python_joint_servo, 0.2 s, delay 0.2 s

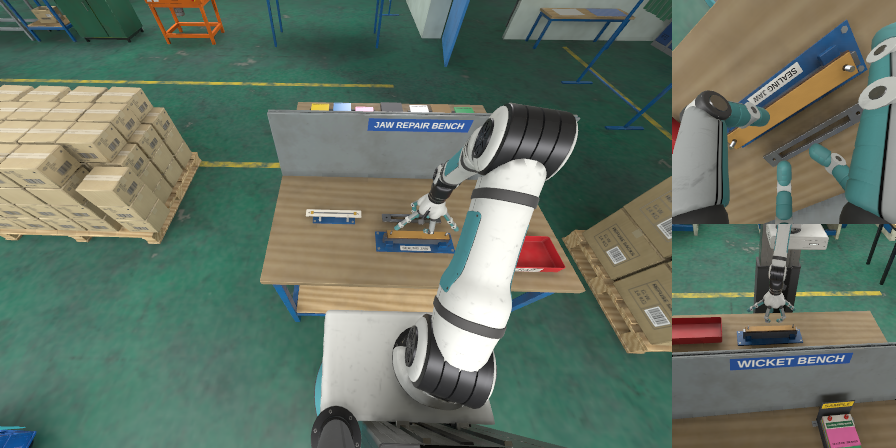R joints 16 41 104 0 35 -16, 565 -145 152, 0 0 -100, 100 0 0, 60, tips 0 -38 140, 112 -36 130, 22 31 139, -22 31 139, -113 -36 129. Torso joints 869. Base. Camera 14 188 944, 56 1 -83, 3 -100 0
arm.servo_j([0.280, 0.723, 1.816, -0.006, 0.604, -0.274])
arm.gripper.move(0.060)
arm.move_thumb(0.000, -0.038, 0.140)
arm.move_index(0.112, -0.036, 0.130)
arm.move_middle(0.022, 0.031, 0.139)
arm.move_ring(-0.022, 0.031, 0.139)
arm.move_little(-0.113, -0.036, 0.129)
torso.move(0.869)
base.move(0.000, 0.000, 0.000)

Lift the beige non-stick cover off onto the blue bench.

arm.servo_j([0.279, 0.786, 1.798, -0.007, 0.560, -0.272])
arm.gripper.move(0.049)
arm.move_thumb(0.000, -0.033, 0.132)
arm.move_index(0.113, -0.036, 0.129)
arm.move_middle(0.019, 0.026, 0.133)
arm.move_ring(-0.019, 0.026, 0.133)
arm.move_little(-0.112, -0.036, 0.130)
